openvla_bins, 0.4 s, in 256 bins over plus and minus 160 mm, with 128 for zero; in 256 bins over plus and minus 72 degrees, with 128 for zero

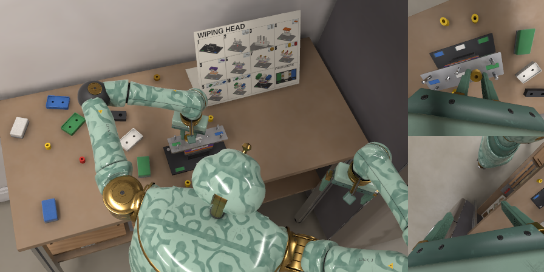R 395 162 1338, -9 50 86, -95 -30 7, 110. L -54 3 1600, -9 49 86, -98 -21 2, 25. Base. Camera 1506, 9 -50 -86

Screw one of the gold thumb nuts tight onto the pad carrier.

128 128 128 128 128 128 255 128 130 130 130 114 105 1 128 128 128
